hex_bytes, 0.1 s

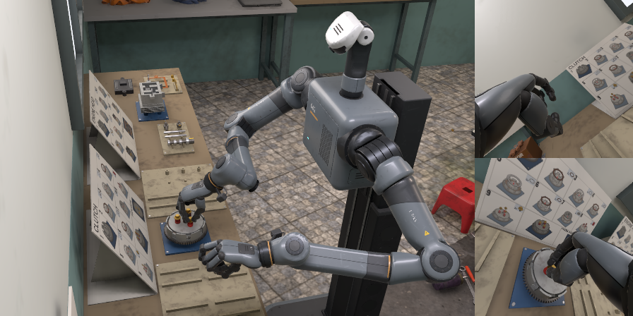R -104 1060 1255, -5 100 0, -99 -5 16, 4, tips 17 37 123, 24 55 124, 6 59 125, -13 42 57. L -35 957 936, -65 75 -4, 75 66 5, 13, tips 17 -26 108, 26 -67 110, 6 -44 75, -13 -40 67. Base. Camera 1154, 2 55 83, 100 -4 0

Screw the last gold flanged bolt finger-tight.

80080080080280B666EF3800800800800800800800800800800800800800800800800800800DCB800800800800800800800800800800800800800800800
